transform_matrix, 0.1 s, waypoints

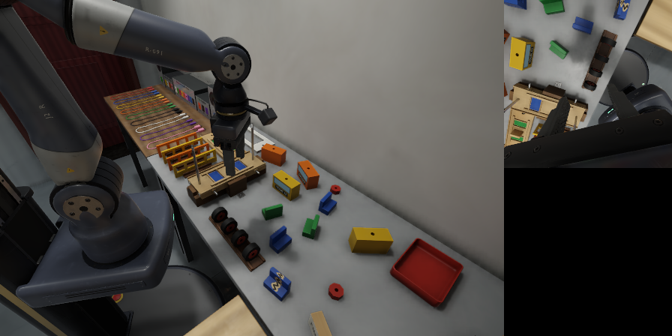R 367 40 251, 0 0 -100, -41 -91 0, 62. Base. Camera 337 -426 594, 12 78 -62, 99 -16 -2
matrix: 0.910 -0.414 -0.002 0.367 -0.414 -0.910 0.004 0.040 -0.003 -0.003 -1.000 0.251; gripper: 0.062
base: 0.000 0.000 0.000

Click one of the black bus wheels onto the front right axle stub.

matrix: 0.867 -0.499 0.001 0.367 -0.499 -0.867 0.003 0.032 -0.001 -0.003 -1.000 0.227
